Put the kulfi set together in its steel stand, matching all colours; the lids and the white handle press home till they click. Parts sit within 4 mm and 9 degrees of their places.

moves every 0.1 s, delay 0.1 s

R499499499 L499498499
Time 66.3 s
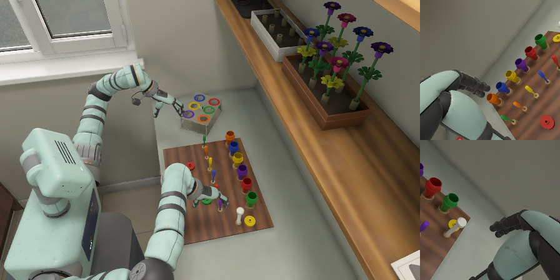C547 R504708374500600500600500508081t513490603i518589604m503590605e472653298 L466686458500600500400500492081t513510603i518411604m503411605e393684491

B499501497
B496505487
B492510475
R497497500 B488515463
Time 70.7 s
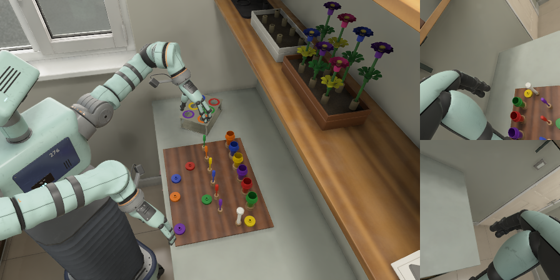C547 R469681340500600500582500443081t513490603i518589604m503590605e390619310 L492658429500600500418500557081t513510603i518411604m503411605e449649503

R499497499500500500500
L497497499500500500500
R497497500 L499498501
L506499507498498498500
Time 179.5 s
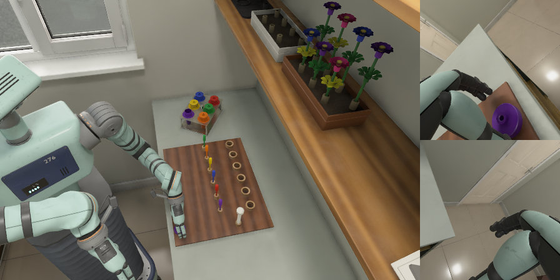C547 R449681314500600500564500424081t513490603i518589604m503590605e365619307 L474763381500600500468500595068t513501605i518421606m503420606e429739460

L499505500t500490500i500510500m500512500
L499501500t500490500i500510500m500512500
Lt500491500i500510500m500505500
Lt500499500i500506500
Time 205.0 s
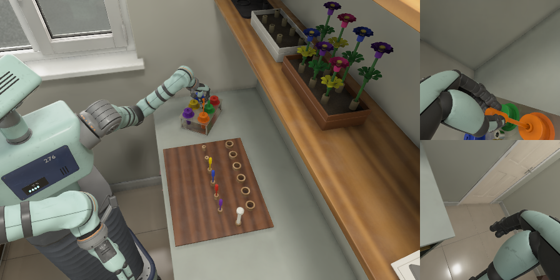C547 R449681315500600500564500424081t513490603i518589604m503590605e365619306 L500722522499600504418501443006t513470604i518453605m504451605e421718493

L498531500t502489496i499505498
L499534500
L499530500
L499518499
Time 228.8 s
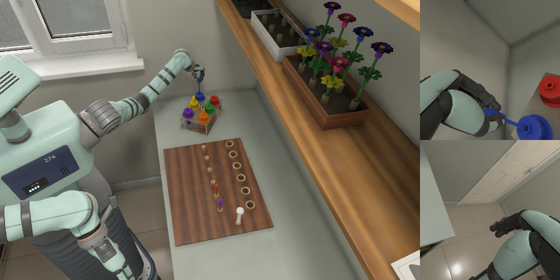C547 R449681315500600500564500424081t513490603i518589604m503590605e365619306 L494722563502600504433504426006t513470604i517452605m503450605e428707500

L499514499
L499529500
L499535500
L499530499
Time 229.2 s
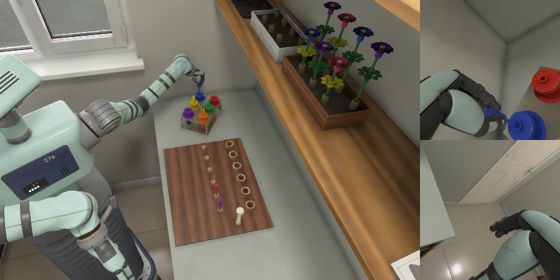C547 R449681315500600500564500424081t513490603i518589604m503590605e365619306 L495731563502600503433504426006t513470604i517452605m504450605e427710498

L498518499
hold
hold
hold
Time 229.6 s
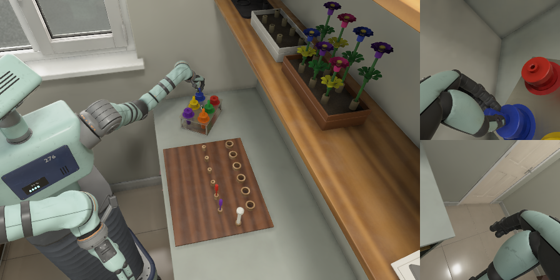C547 R449681315500600500564500424081t513490603i518589604m503590605e365619306 L494738563502600504433504426006t513470604i517452605m504450605e426713496

Lt500494498i500503499m500502499
L499499500t500498500i500501500m500501500
Lt500501500i500499500m500499500
Lt500501500i500499500m500499500
L499498499t500502500i500498500m500498500
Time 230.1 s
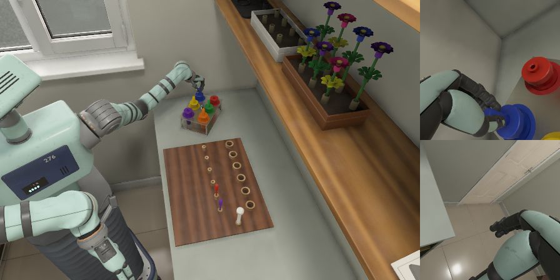C547 R449681315500600500564500424081t513490603i518589604m503590605e365619306 L494738563502600504433504426008t513471605i517452605m503449605e426713496

L499496499t500503500i500497500m500497500
L499487500499500500500t500506500i500493500m500494500
L500478501498500501500t500507500i500492500
L504480507498500501500i500494500
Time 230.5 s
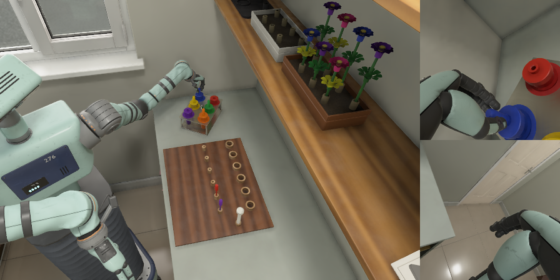C547 R449681315500600500564500424081t513490603i518589604m503590605e365619306 L494736563502600503433503426015t513474605i517448605m503445605e426712497

L507488512498500501500
L506496511
L503502507
L501506503
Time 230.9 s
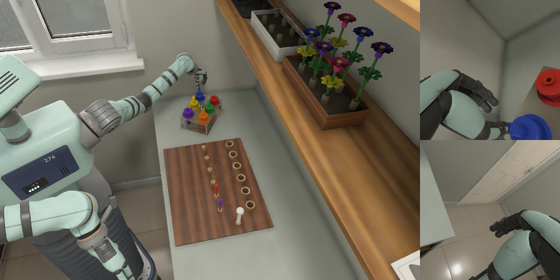C547 R449681315500600500564500424081t513490603i518589604m503590605e365619306 L497731567500600500433500426024t513479605i517442605m503442605e431705500

L499509501
L498512500
L498516500
Lt499503501
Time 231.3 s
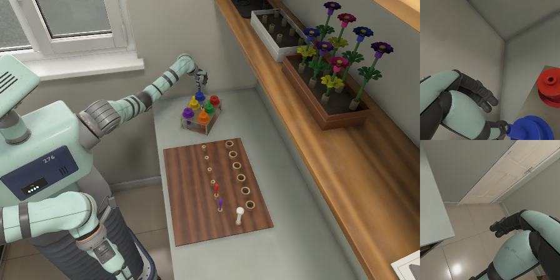C547 R448681314500600500564500424081t513490603i518589604m503590605e365619306 L497733568500600500433500426023t513477604i517442605m503442605e432704500

hold
L501510503t500507502
L501505503t500507502
L500499502t500508502
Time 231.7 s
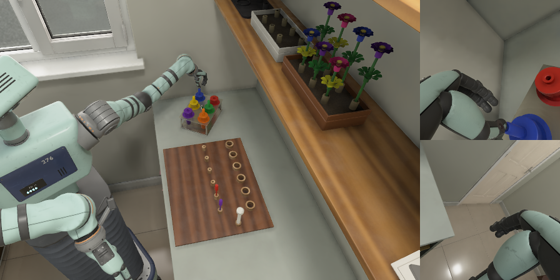C547 R448681314500600500564500424081t513490603i518589604m503590605e365619307 L497733567500600500433500426021t513476603i517442605m503442605e432704500

L499495501
L499494499t500505501
L498495498
Lt500498500
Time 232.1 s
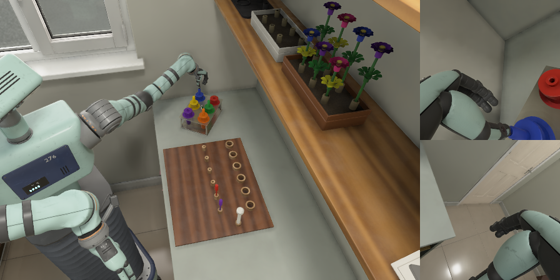C547 R450681315500600500564500424081t513490603i518589604m503590605e365619307 L498732568500600500433500426028t513483605i517442605m503442605e432704500

Lt500497499
Lt500496499
hold
L500499500t500499500
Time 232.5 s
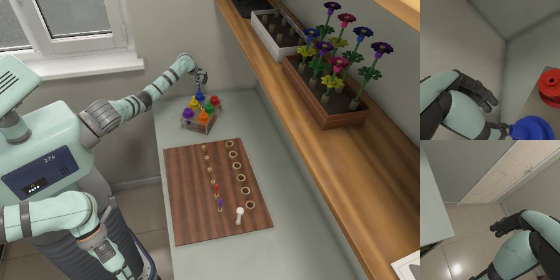C547 R449681314500600500564500424081t513490603i518589604m503590605e365619306 L497732568500600500433500426026t513480605i517442605m503442605e431704500

hold
hold
L499498499
hold
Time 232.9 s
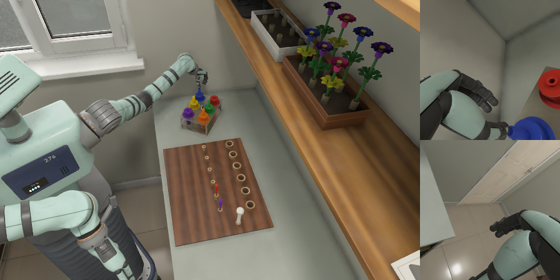C547 R449681315500600500564500424081t513490603i518589604m503590605e365619306 L498732568500600500433500426025t513480605i517442605m503442605e431704500

hold
L500490491500502500500t500505500i500495500m500495500e502505497
L501482481500504500500i500494500
L502484467500507500500t500505500
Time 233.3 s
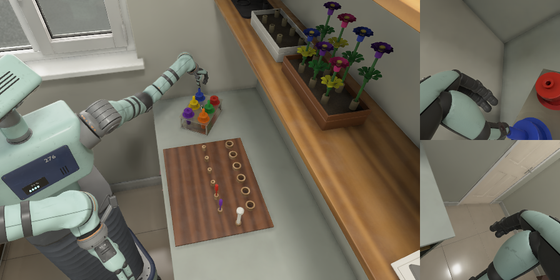C547 R449681315500600500564500424081t513490603i518589604m503590605e365619306 L498730566500600500431500427029t513481605i517440605m503440606e432705500

L504490455500510500500m500498500
L505494449499512500500
L505496447499512500500
L505498447499512500500
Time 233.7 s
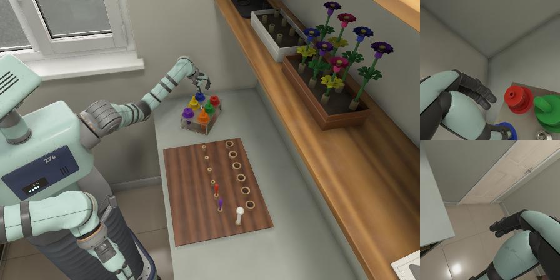C547 R449681314500600500564500424081t513490603i518589604m503590605e365619306 L500726546501600501421501439036t513485605i517436605m503437606e429714495

L505498447499512501500
L505498447499513501500
L504498447499513500500
L504499447498512500500e500513487
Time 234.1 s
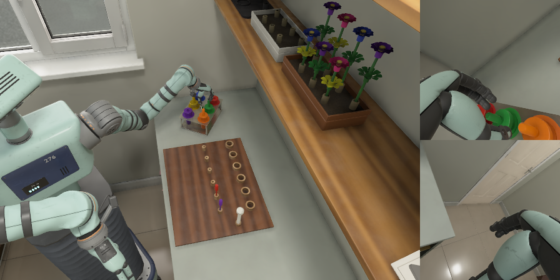C547 R449681315500600500564500424081t513490603i518589604m503590605e365619306 L502725523500600501411501454036t513485605i517436605m503437606e426721489

L505499447498512500500e502511487
L505499447499513500500e502509488
L505500447499513501500e503508489
L505501447499512501500
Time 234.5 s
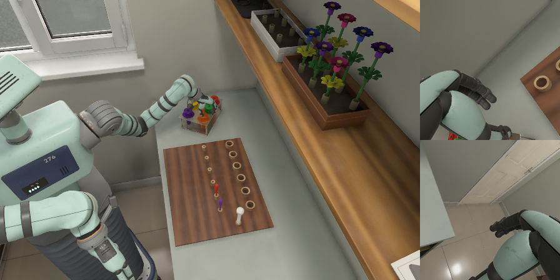C547 R449681314500600500564500424081t513490603i518589604m503590605e365619306 L504725500500600501404501471036t513485605i517436605m503437606e426726483

L505500447499512500500
L504500447499512500500
L504501447499512500500e509507488
L505501448499513500500e512507486
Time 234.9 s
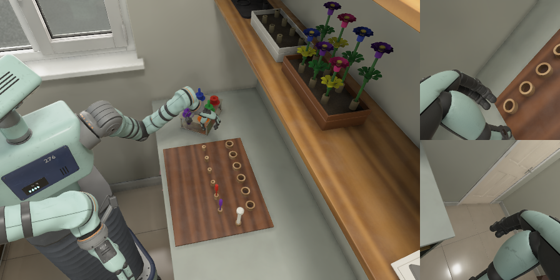C547 R449681314500600500564500424081t513490603i518589604m503590605e365619306 L507726477500600501401500488036t513485605i517436605m503437606e428729479

L505501448499513500500e513505487
L504501448499512500500e514505486
L504502447499512500500e515505484
L504502447499512500500e516504483
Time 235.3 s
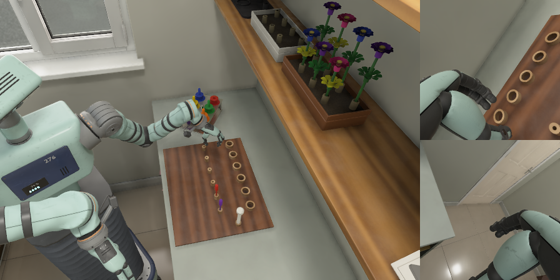C547 R449681314500600500564500424081t513490603i518589604m503590605e365619307 L509727454500600501400500507036t513485605i517436605m503437606e433732473

L504502448499512500500e517503481
L504503449499512500500e517503480
L505504449499512500500e517503478
L504507453499511500500e513504478
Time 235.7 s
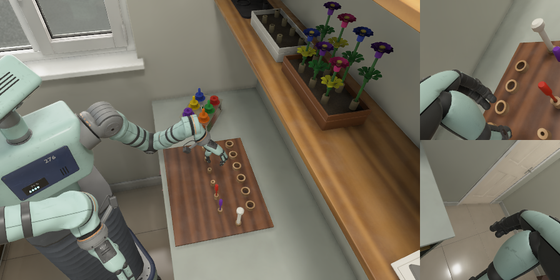C547 R449681314500600500564500424081t513490603i518589604m503590605e365619307 L511729431500600501403500525036t513485605i517436605m503437606e440734465

L503511459499510500500e507505479
L501515473500507500500
L500517488
L499511497
